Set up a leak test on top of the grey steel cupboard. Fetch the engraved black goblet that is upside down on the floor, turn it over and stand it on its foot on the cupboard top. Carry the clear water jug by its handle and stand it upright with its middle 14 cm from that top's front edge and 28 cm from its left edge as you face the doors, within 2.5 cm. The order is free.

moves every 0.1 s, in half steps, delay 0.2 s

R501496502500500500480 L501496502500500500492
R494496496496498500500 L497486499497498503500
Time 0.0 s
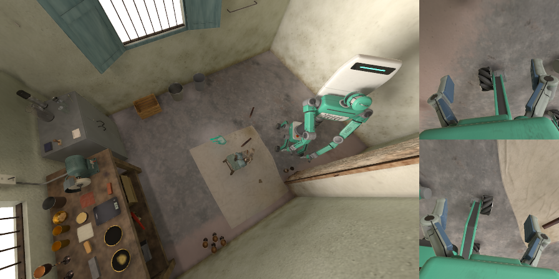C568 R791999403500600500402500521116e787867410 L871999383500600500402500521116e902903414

R487494488491494499500 L497472499495494508500
R475492475485490500500 L502454499493490516500e567448414
R470488462478486500500 L502440506492486523500e579442417
R465484454474484499500 L500428504491484527500
R461484451472482500500 L497424508492484529500
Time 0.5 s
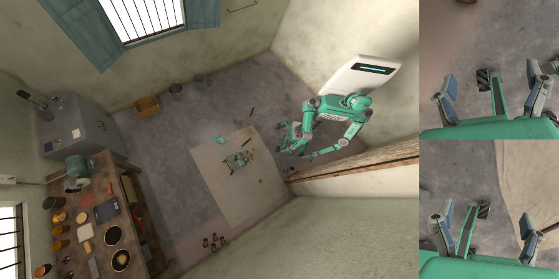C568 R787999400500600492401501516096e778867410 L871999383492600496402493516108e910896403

R460486451470482501500 L494422507490482530500
R459484450470482499500 L494422502488482530500
R458484448470482499500 L496420500487482533500
R457484446470482499500 L495420498487482533500
R461484451472482500500 L497424497488482530500e594510549
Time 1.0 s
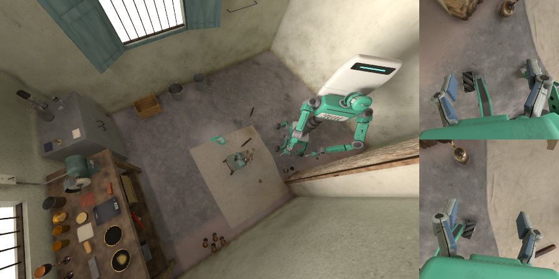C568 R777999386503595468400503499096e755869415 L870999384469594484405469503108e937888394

R464484456474484499500 L497430497489484526500
R472488466478486500500 L501440497490486523500
R476490473480488499500 L499454498490488519500
R485492482487492499500 L502470499492492514500
R491496493 L502484499
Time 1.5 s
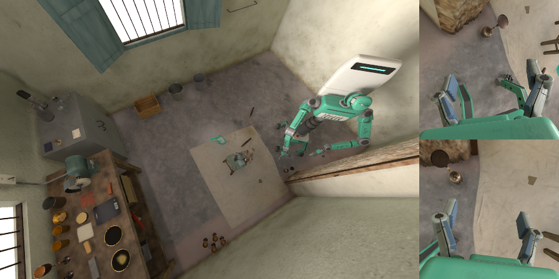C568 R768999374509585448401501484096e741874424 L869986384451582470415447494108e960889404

hold
hold
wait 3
R501494502 L501498502
L500496504
R500494500
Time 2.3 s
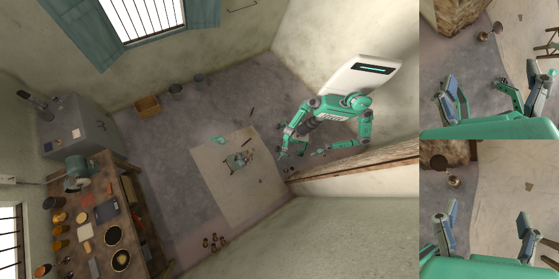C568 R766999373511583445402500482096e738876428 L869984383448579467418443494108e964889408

hold
hold
hold
L500498500 B499501508
B498503523
B497505541
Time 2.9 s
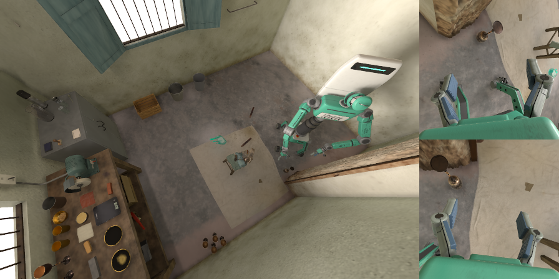C568 R766998373511583445402500482096e738875427 L869984384448579467418443494108e964890408

B496506555
B496507564
B495508568
B495508566
B496507558
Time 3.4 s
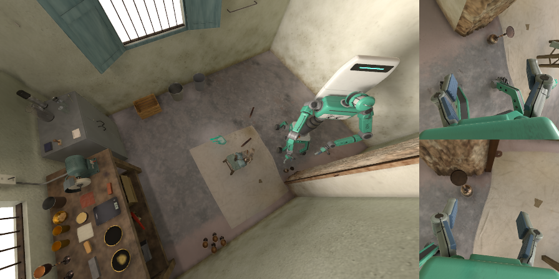C568 R787998362519583447406500467096e751875411 L886984388454579459420443481108e977890427

B497505546
B498503530
B499501513
hold
hold
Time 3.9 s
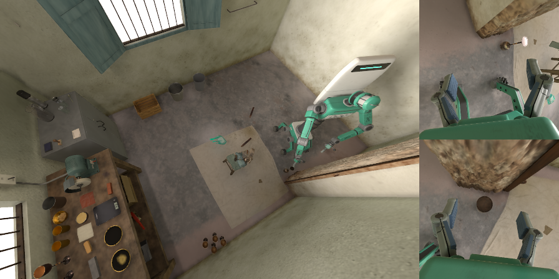C568 R815998353528583452414500449096e769875394 L907984398462579451425443466108e988890453

hold
hold
hold
R500502500 L500502500
R500512500e503516501 L498512501e499514498
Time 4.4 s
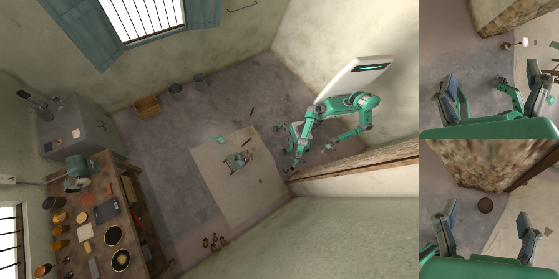C568 R815998352529583452414500449096e770875394 L907984398463579451425443466108e988890454

R499526503e502530499 L498526501e499530498
R499540503e503544501 L499540503e499542498
R500548500e505554507 L501548502e496546500
R500546500e504552505 L501546502e496546500
R501542502e503548503 L500542500e497544499
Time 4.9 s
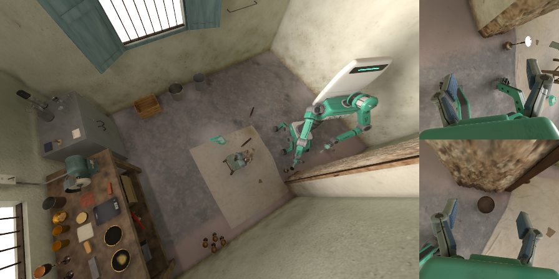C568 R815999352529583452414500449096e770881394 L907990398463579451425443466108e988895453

R501538502e503544501 L500540500e499542496
R501538502e503544501 L500540500e499542498
R500536500e500542500 L500536500e499540498
R498536501e500540500 L499534503e501540497
R498538501e502542499 L501538502e499540498
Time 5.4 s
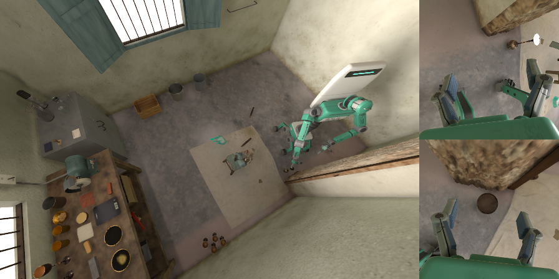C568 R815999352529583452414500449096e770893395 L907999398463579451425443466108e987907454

R500538500e502542499 L500540500e499542498
R501536502e499542498 L500536500e501542497
R500528500e495534493 L498528501e505538496
R498516501e498520494 L500516500e505524496
R500502500e501508497
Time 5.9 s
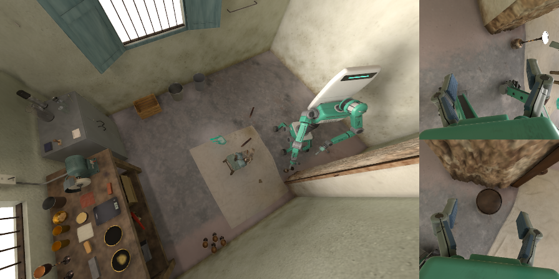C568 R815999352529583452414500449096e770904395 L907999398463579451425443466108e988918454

hold
hold
hold
hold
R503512492
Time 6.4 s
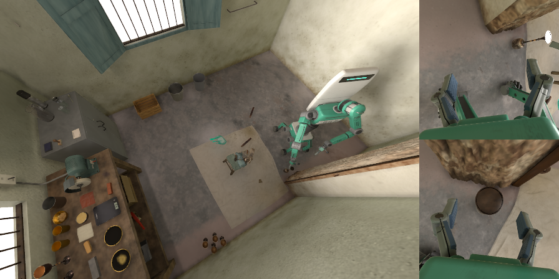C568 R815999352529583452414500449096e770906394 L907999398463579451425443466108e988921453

R509528484
R515540477
R514544475
R513538478
R509526484
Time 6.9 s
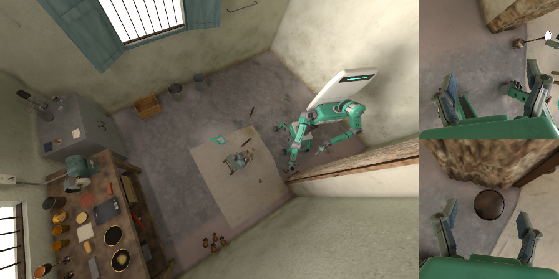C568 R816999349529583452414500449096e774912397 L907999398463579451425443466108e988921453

R503510492
hold
hold
R500498500
hold
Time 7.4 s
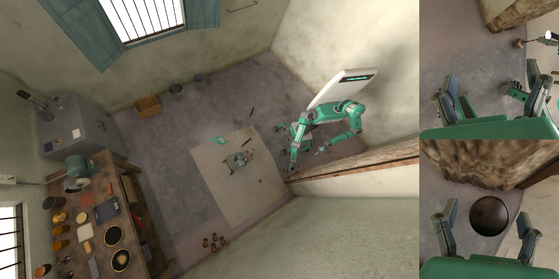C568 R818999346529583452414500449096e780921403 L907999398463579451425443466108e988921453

hold
R500496500500500500460
R500496500500500500460
R501496502500500500460
R501496502
R500496500500500500460
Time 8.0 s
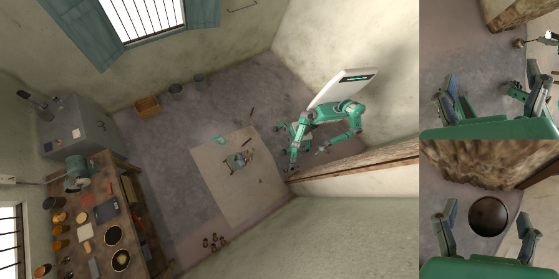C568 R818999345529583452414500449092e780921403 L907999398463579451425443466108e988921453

R500496500498500501460
R501496502498500501490
R500496500500500500490
R500496500500500500490
hold
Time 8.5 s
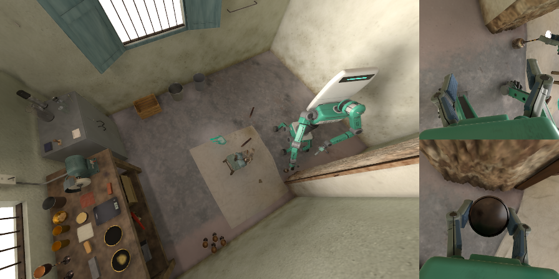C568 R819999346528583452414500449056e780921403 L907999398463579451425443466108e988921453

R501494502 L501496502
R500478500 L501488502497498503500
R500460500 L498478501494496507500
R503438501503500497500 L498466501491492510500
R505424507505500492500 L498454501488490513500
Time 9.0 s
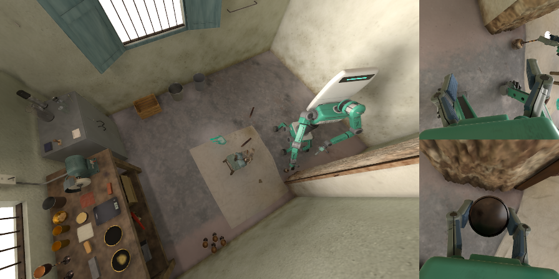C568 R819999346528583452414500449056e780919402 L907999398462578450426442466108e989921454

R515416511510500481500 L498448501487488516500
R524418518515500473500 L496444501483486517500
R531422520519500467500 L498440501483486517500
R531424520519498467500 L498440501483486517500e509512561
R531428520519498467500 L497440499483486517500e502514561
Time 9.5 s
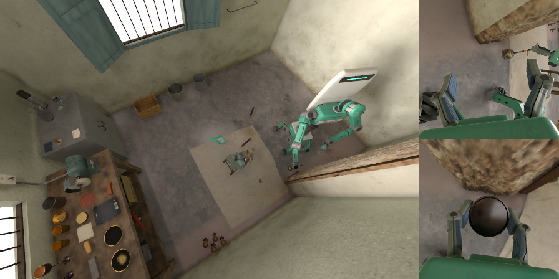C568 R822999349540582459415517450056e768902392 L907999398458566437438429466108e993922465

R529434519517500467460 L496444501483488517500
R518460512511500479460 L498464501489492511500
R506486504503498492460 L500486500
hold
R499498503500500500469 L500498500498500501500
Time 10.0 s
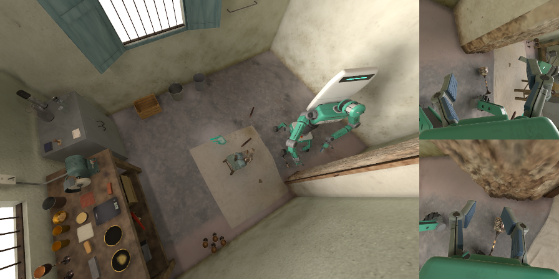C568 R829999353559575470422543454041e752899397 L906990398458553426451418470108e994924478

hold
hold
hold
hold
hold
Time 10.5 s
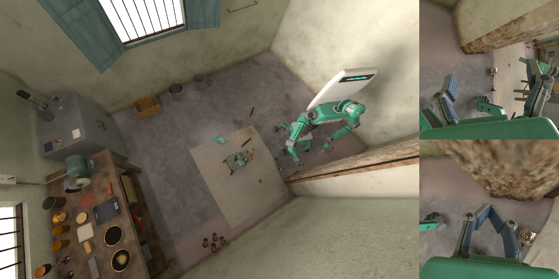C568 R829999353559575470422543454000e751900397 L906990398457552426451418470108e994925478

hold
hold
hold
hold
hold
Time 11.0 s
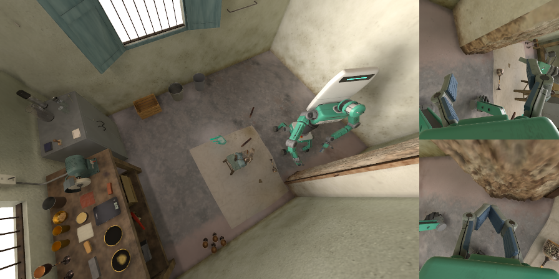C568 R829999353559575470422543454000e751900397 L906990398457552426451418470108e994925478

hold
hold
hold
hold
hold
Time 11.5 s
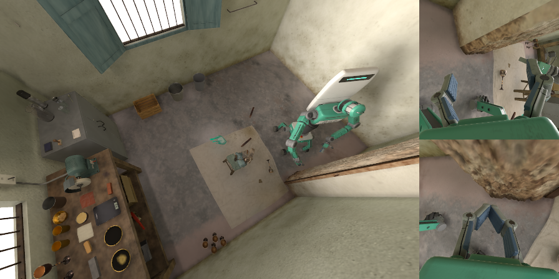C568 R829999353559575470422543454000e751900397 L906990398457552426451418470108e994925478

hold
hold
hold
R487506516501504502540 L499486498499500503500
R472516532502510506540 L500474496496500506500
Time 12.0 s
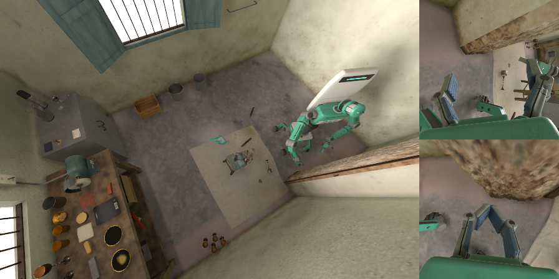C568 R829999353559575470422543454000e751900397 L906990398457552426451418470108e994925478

R454528552502516510540 L499462492493502509500
R446534564503520514540 L498454490492502512500
R437542574506522515540 L497444488491502516500
R434542573504522516540 L499436486491502516500
R433544576504522516529 L499432486489502517500e509494518
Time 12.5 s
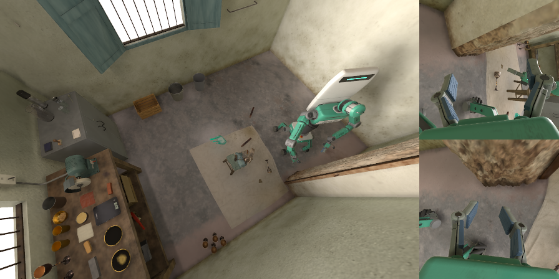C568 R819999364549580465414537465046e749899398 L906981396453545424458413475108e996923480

R434544577504524516500 L498430484488502520500e504498522
R434544577506524515500 L499432486488502520500e501500523
R434542577506522515500 L498430484488502520500e499502520
R435542575504522516500 L499432486489502517500e497506520
R434544577504524516500 L499430486489502517500e494510522
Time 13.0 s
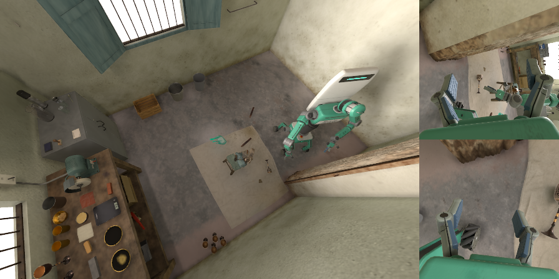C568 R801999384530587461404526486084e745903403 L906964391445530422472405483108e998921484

R434544577504524516500 L499430486488502520500e489512521
R434542577504522516500 L499432486488502520500e485516521
R435542577504522516500 L499438486489502517500e482518520
R435542575506524515500 L499440487491502516500
R441538570505522513500e498534539 L498448490491502514500
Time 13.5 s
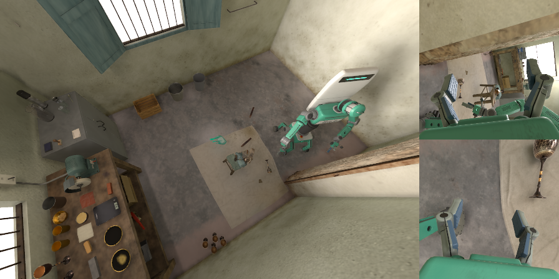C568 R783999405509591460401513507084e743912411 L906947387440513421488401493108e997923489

R447534562503518514500e499532537 L499456492492500512500
R456526552503514512500 L499464492495500508500
R469518536503512507500 L500472494497500508500
R482508520 L499482498
hold
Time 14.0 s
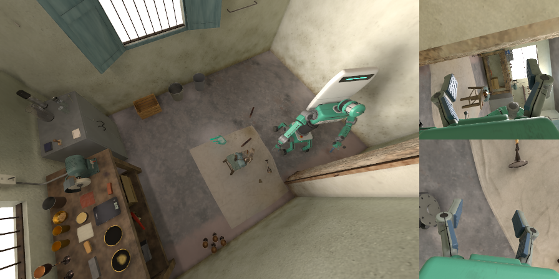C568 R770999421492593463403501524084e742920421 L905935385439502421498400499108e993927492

L500496500498500501500
hold
hold
B500499501
B498493508
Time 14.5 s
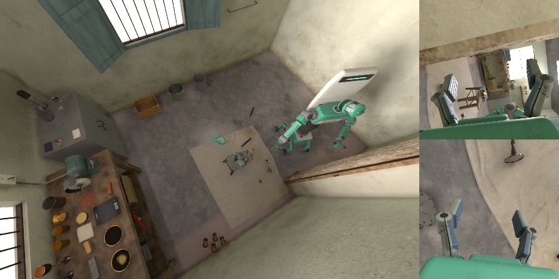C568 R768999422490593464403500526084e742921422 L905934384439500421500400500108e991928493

B494480521
R500500500 B490466535
B487453547
B485445556
B485440561
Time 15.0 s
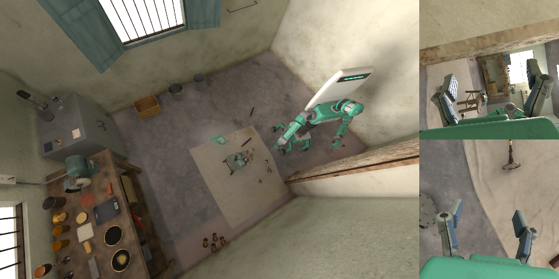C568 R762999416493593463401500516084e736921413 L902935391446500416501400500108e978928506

B485441562
B486446558
B487454550
B490465538
B494478525
